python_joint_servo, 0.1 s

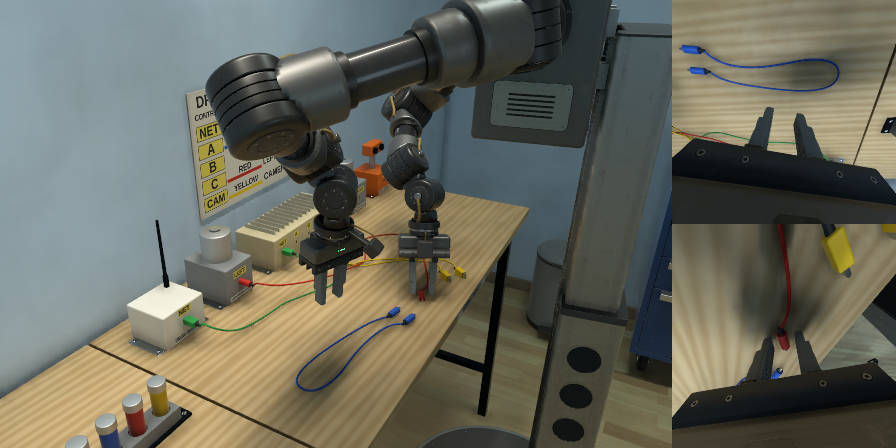R joints 50 5 -113 102 -50 -39 64, 223 31 23, -10 28 -95, -95 -32 0, 30. L joints 78 47 -123 127 -54 -35 133, 343 288 134, 9 -5 -99, 48 88 0, 30. Torso joints 933. Base. Camera 12 1101 681, 33 -84 -42, -93 -36 0
right.servo_j([0.870, 0.091, -1.968, 1.772, -0.880, -0.675, 1.123])
right.gripper.move(0.030)
left.servo_j([1.365, 0.815, -2.146, 2.223, -0.949, -0.605, 2.325])
left.gripper.move(0.030)
torso.move(0.933)
base.move(0.000, 0.000, 0.000)

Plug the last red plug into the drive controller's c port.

right.servo_j([0.861, 0.095, -1.973, 1.757, -0.858, -0.675, 1.097])
